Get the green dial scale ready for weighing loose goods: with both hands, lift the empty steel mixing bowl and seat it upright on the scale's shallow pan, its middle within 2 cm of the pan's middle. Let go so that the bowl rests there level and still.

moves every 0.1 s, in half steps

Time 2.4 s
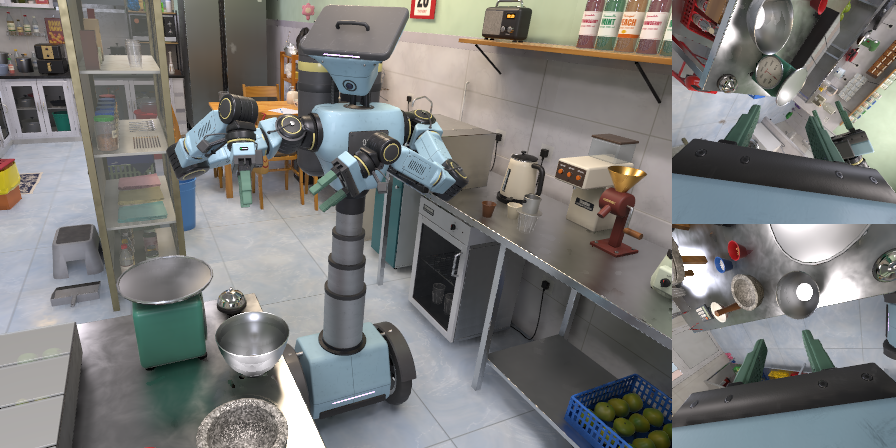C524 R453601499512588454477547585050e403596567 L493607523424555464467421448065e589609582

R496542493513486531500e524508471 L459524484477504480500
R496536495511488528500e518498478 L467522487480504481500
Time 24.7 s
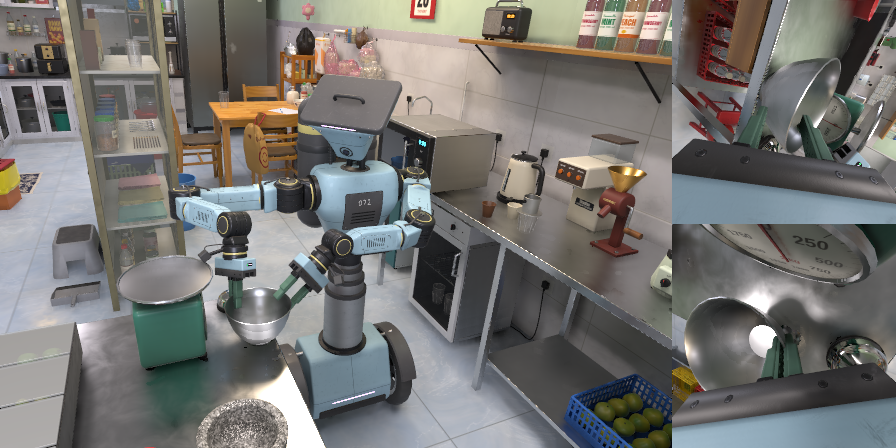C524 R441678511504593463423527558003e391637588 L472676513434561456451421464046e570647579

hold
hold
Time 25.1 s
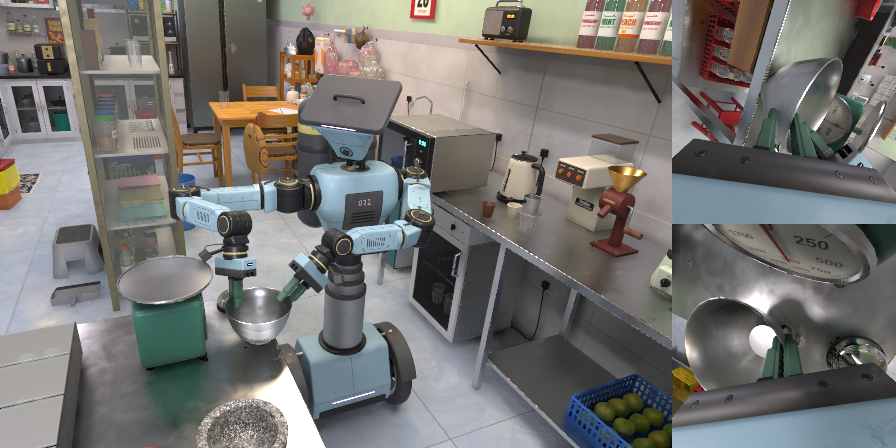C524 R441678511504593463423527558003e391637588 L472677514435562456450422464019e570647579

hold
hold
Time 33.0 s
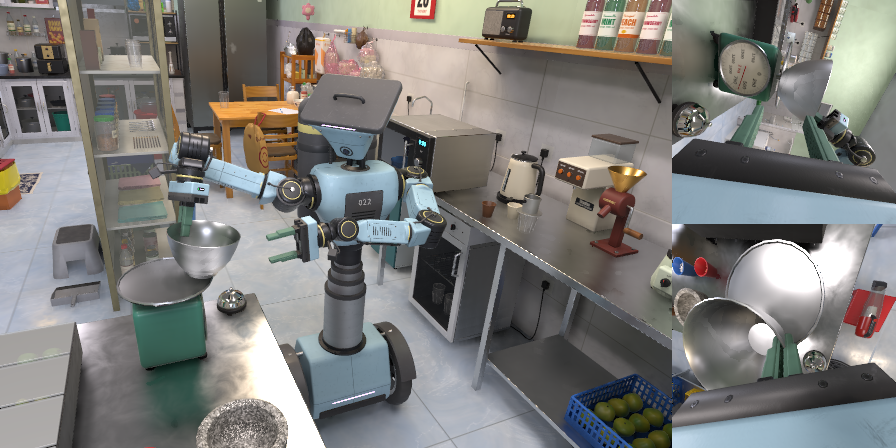C524 R410627512494592461430524567003e394608599 L464641522411509454492400496056e578647579

R437520466515508480500 L539498521500500500507
R434516465510508488500 L548498526
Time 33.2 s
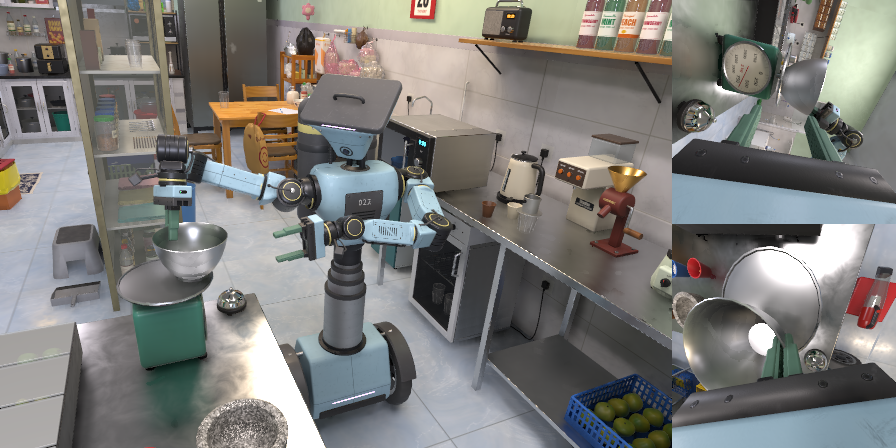C524 R404629508501594465433527570003e394610595 L469641524412509454492400496063e583650580

R432512466506508499500 L551496531501500502505
R439510470502508504500 L544496527
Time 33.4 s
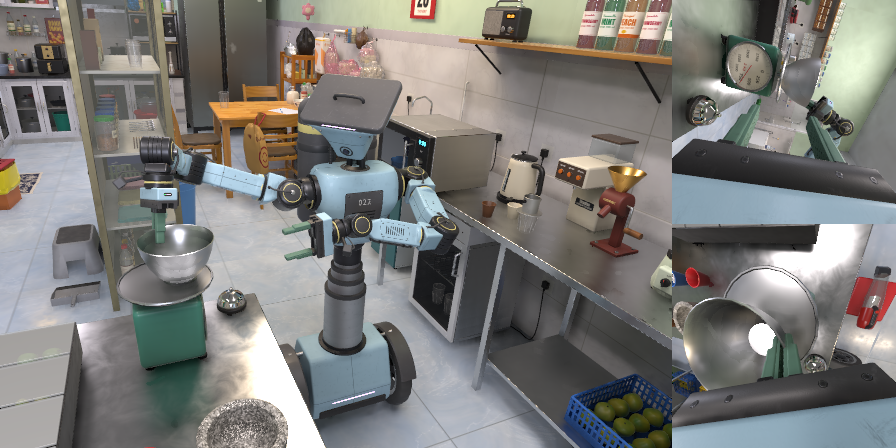C524 R399629506502594466435527571003e395610592 L473640527412509454492400495066e588653581

R450508475 L534498519
R467508483 L519500511
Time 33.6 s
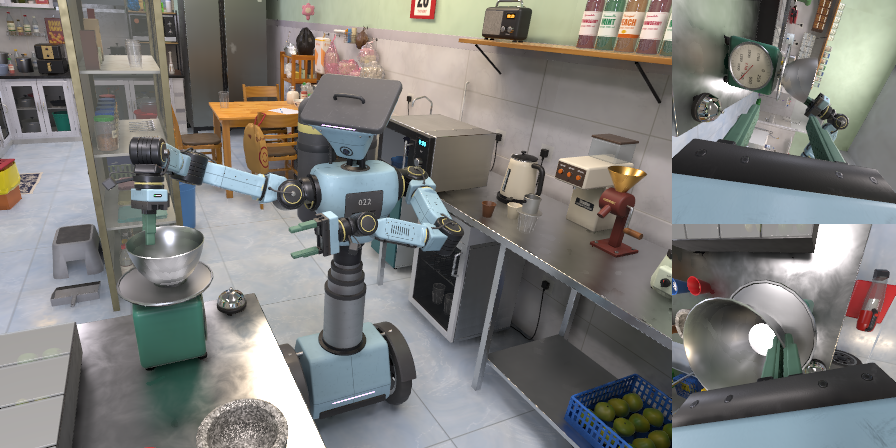C524 R393629503501594466436527572003e396609590 L478640530412509454493400495066e592654582

hold
R492508497
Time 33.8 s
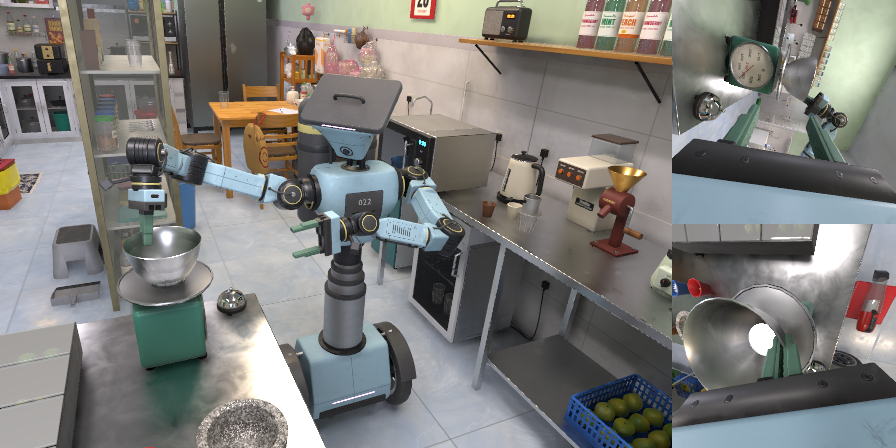C524 R392629503501594466436527572003e396609589 L478640530412509454493400495066e593655582

hold
hold
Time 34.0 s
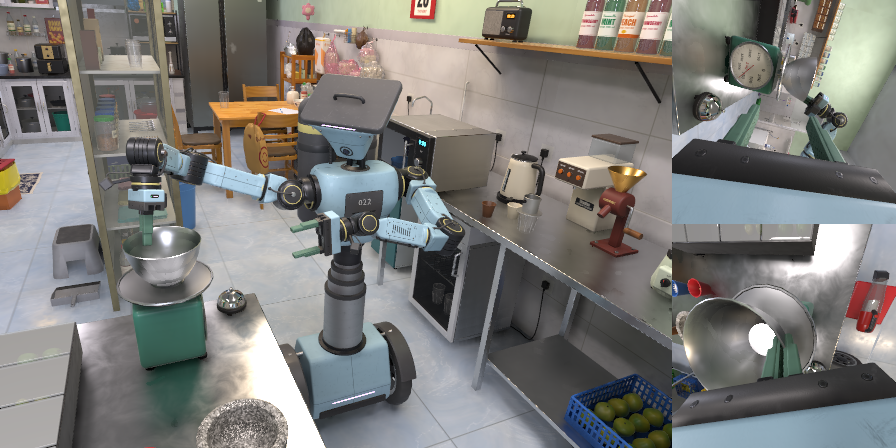C524 R392629503501594466436527572003e396609589 L478640530412509454493400495066e593655582

hold
hold
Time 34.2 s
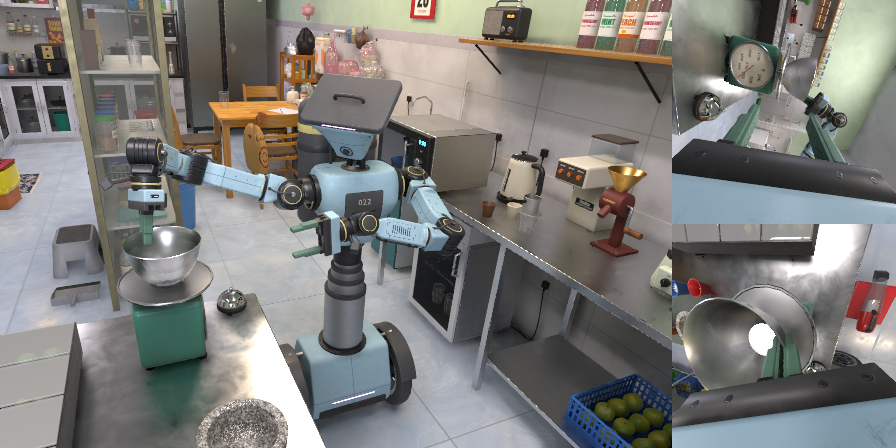C524 R392629503501594466436527572003e396609589 L478640530412509454493400495066e593655582

L497500499
hold
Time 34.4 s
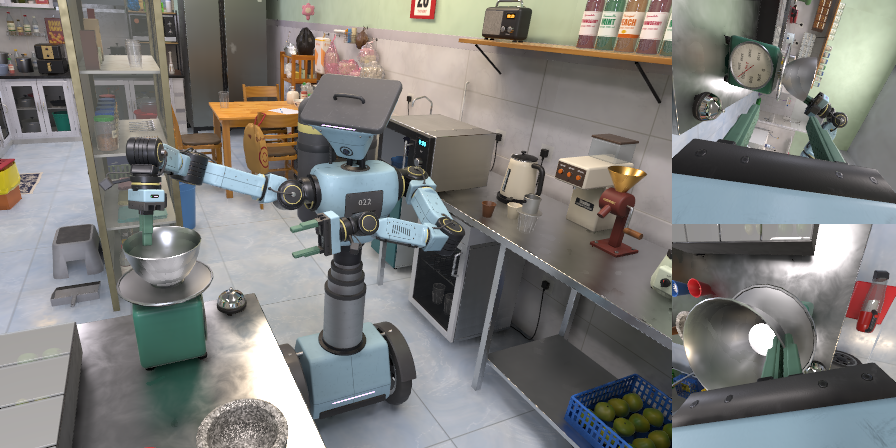C524 R392629503501594466436527572003e396609589 L478640530411509454493400495066e593655582

hold
hold
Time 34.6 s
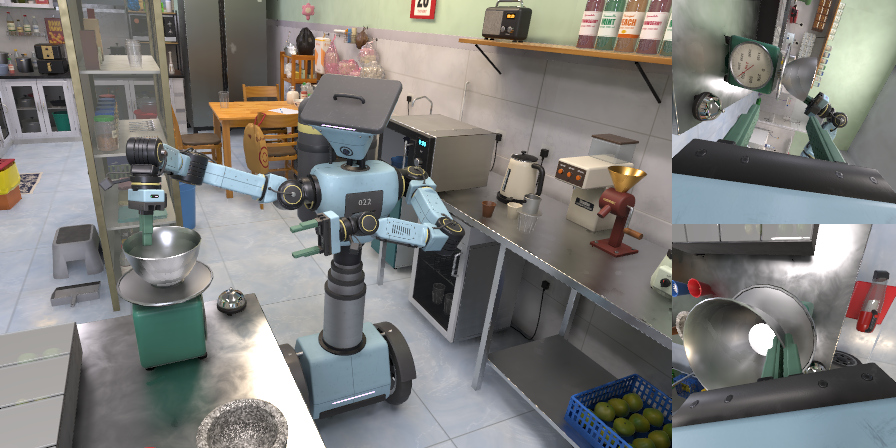C524 R392629503501594466436527572003e396609589 L478640530412509454493400495066e593654582

R495506498
R495502498502502504522
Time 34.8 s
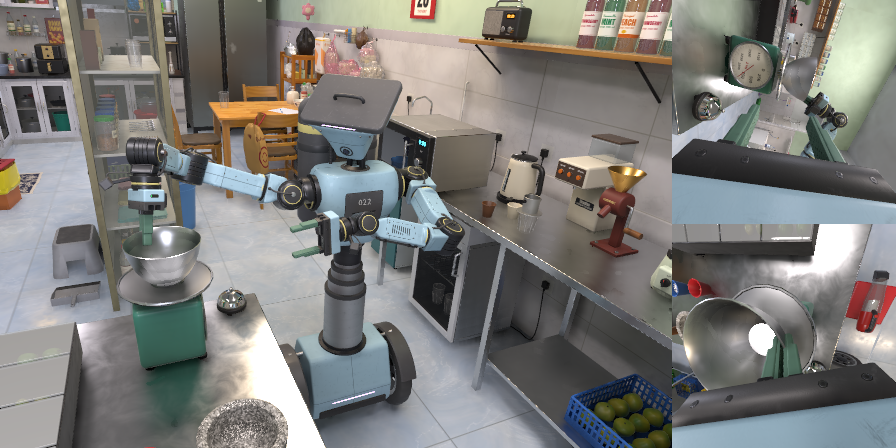C524 R392629503501594466436527572004e396609589 L478640530412509454493400495066e593654582

hold
hold
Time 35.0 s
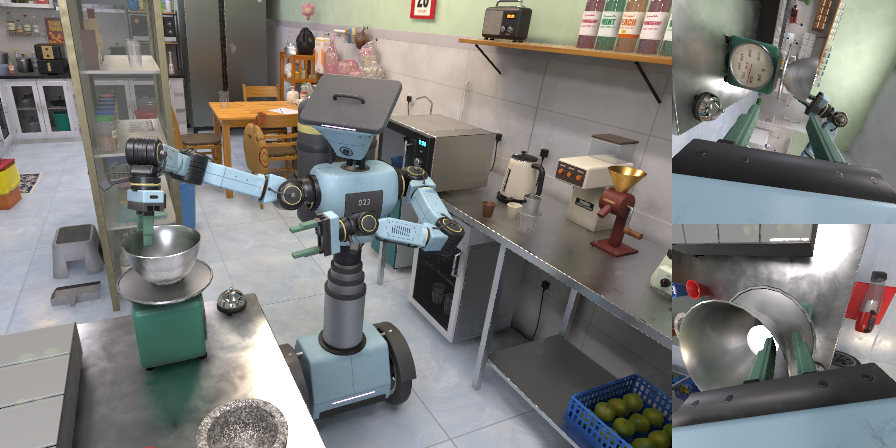C524 R392629502500594467436526573025e396609589 L478640530412509454493400495066e593655582

hold
R499496503499500503524
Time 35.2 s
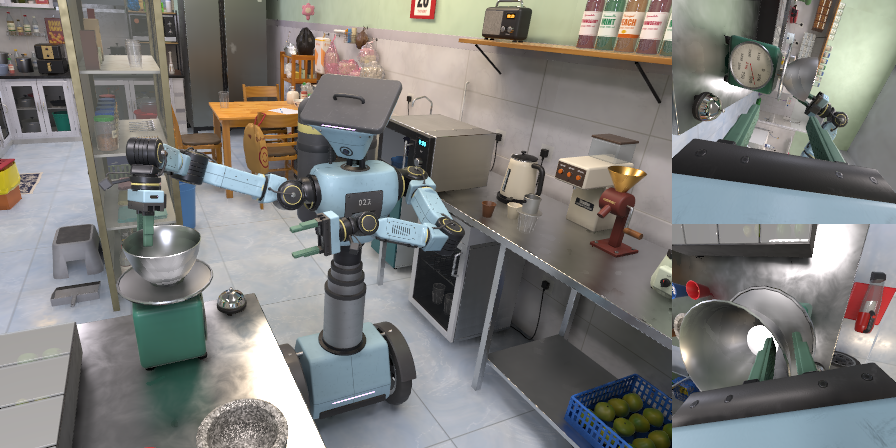C524 R392629503500594467436525573025e396608589 L478640530412509454493400495066e593655582

R501474511
R503448521500500500520
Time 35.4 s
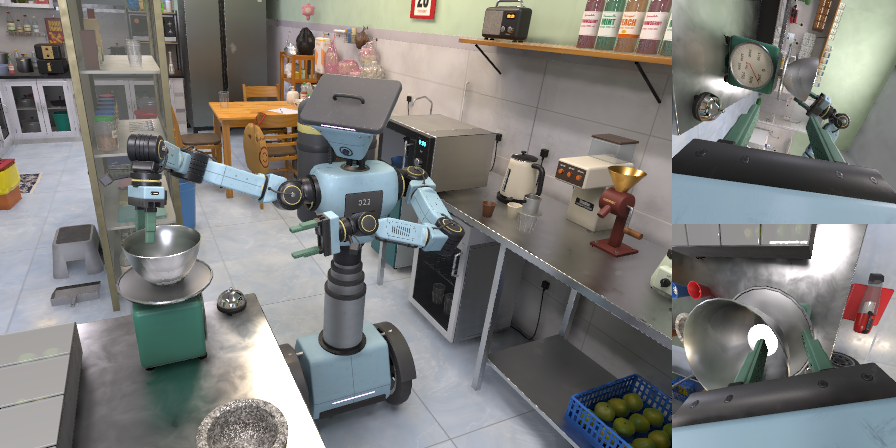C524 R392627503499594466436525572049e397607589 L478640530412509454493400495066e593655582

R509432531
R515430535500500500507
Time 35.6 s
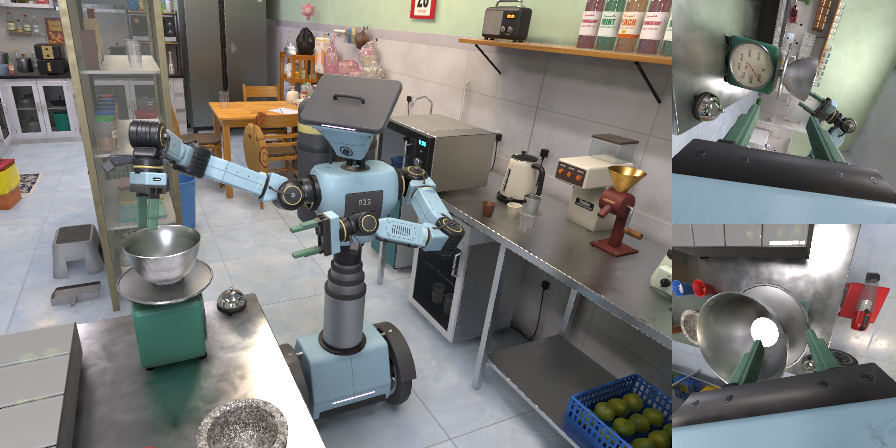C524 R393618508499594466436525572065e398603591 L478640530412509454493400495066e593654582

R519442535
R521458530
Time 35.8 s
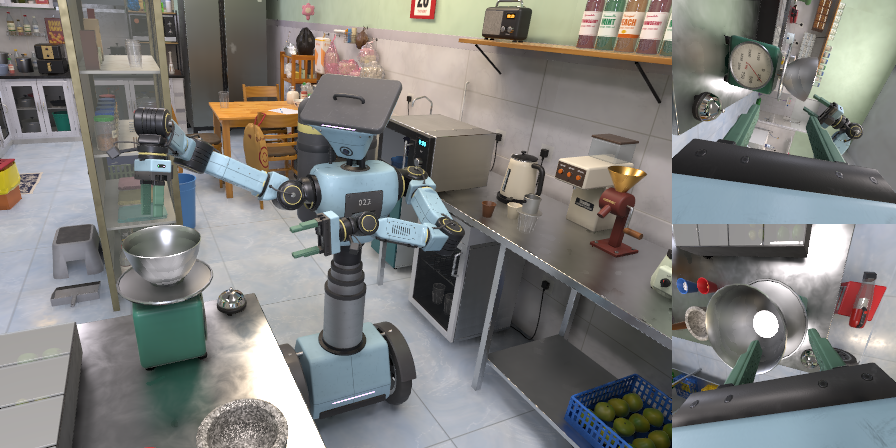C524 R395612511499594466436525572066e399600593 L478640530412509454493400495066e593654582

R513478518
hold
